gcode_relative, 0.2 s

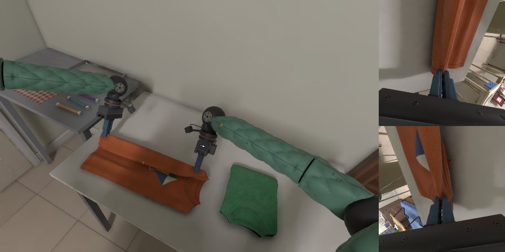R 698 -55 59, -61 0 -79, 79 -1 -61, 4. L 697 364 60, -60 0 -80, -80 0 60, 4. Base. Camera 287 -124 711, 67 20 -71, 36 -93 9

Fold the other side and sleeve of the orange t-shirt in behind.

T1 G91 G1 X-11.0 Y0.3 Z17.3 A0.1 B-3.4 C0.0 S3.7
T2 G91 G1 X-11.1 Y0.6 Z16.2 A0.1 B-3.4 C0.0 S0.0
